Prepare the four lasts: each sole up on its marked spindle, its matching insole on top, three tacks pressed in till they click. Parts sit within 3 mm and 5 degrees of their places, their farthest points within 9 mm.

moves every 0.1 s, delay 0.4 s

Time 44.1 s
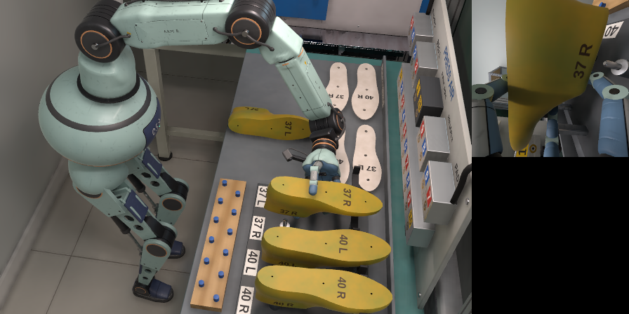C547 R552748440481508402527596502080t500439646i553532648m484515645e513674515

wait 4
R499499501
hold
hold
hold
R500499500
R501501500499501498500
R502503499499501496500
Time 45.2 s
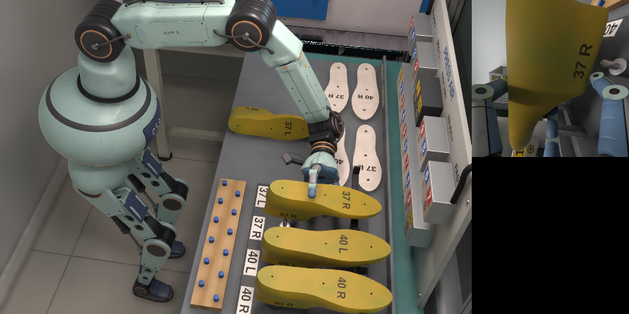C547 R552749439481508402528596502080t500439646i553532648m484515645e513675514

R503504499499501496500
R502503499498501496500
R502503500498501497500
R501503500499500498500
R501504500
R500504500
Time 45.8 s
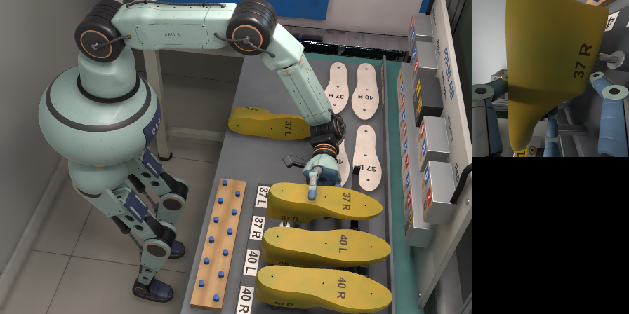C547 R553751439480507402533594500080t500439646i553532648m484515645e514677514

R499504501
R499504501
R499504500
R499504500
R499504500
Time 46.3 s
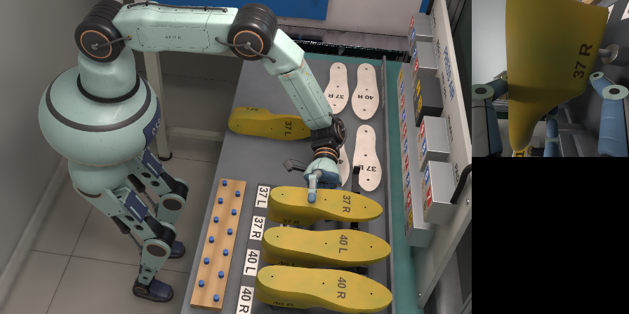C547 R553753439480506402536593499080t500439646i553532648m484515645e514681514

R500504500
R500504500
R499504501
R499503501
R499504500
